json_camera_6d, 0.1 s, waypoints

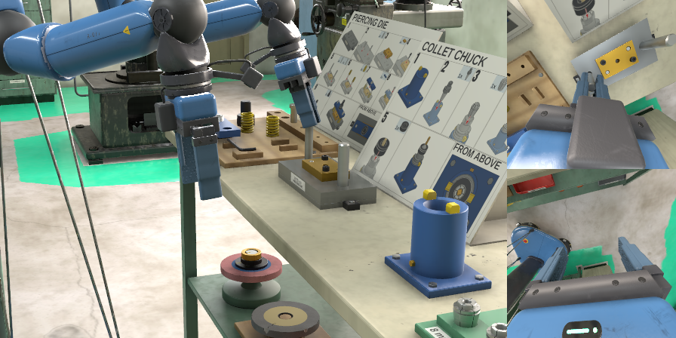R -72 17 1152, 11 97 23, 30 19 -93, 94. L 110 -96 1639, 31 94 17, -32 27 -91, 15. Base. Camera 489, 0 -96 -29
{"right": {"position": [-0.072, 0.017, 1.152], "rotation": [0.947, -0.176, 0.269, 0.301, 0.191, -0.934], "gripper": 0.094}, "left": {"position": [0.110, -0.096, 1.639], "rotation": [0.895, -0.225, -0.385, -0.323, 0.268, -0.907], "gripper": 0.015}, "base": [0.000, 0.000, 0.000]}

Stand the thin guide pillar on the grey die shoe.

{"right": {"position": [-0.072, 0.017, 1.152], "rotation": [0.947, -0.177, 0.269, 0.301, 0.191, -0.934], "gripper": 0.094}, "left": {"position": [0.111, -0.095, 1.639], "rotation": [0.897, -0.229, -0.378, -0.312, 0.279, -0.908], "gripper": 0.000}, "base": [0.000, 0.000, 0.000]}
